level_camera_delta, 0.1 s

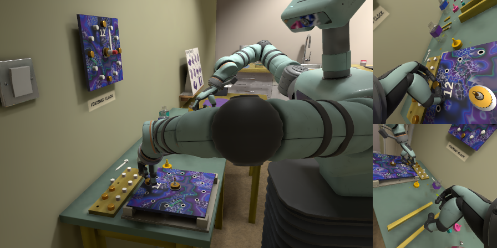R 68 292 908, 5 97 -25, -98 0 -20, 16, tips 13 19 90, 14 60 91, 5 36 62. L -113 396 620, 0 100 0, 59 0 -80, 8, tips 14 -24 90, 15 -53 92, 5 -37 53. Base. Camera 430, 0 34 94, 100 1 0

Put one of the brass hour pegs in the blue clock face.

R500500500t500500500i500500500m500500499 L497491503500500500502t500501500i500499500m500500500 B500500500
